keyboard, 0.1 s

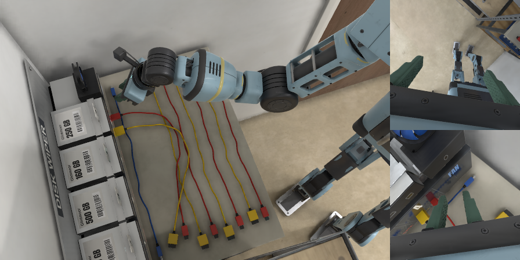R -206 945 472, -60 80 7, 24 9 97, 29. L 472 645 -75, 0 100 0, -66 0 75, 110. Camera 1030, 0 93 36, 100 0 0

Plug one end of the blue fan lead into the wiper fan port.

R> a5 f7 w8 k1 e6
